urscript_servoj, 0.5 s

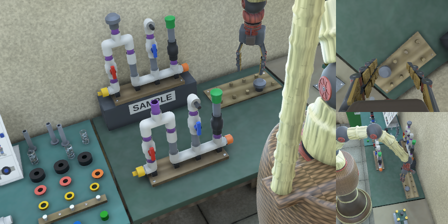R joints 11 38 30 76 0 35 -153, 655 -120 169, -1 0 -100, 62 79 0, 74. Torso joints 411. Base. Camera -493 565 1087, 73 -21 -65, -34 -94 -9
servoj([0.1895, 0.6692, 0.5261, 1.3310, -0.0013, 0.6183, -2.6621])
rq_move(113)
set_torso([0.411])
set_base([0.000, 0.000, 0.0000])

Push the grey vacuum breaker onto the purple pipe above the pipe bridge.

servoj([0.2726, 0.8763, 0.4816, 1.1443, -0.0088, 0.6329, -2.7384])
set_base([0.000, 0.000, 0.0001])
